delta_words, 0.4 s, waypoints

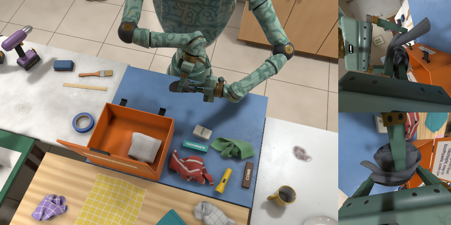R 36 1143 764, -28 81 -52, -20 -58 -79, 110. L 68 1128 745, -96 12 25, -5 81 -59, 9. Base. Camera 1368, -2 88 48, 100 2 0

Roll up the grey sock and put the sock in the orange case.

R left 4 down 7 near 7 tipaway 2 tipright 1 L right 0 tipaway 0 close 2 B500500500
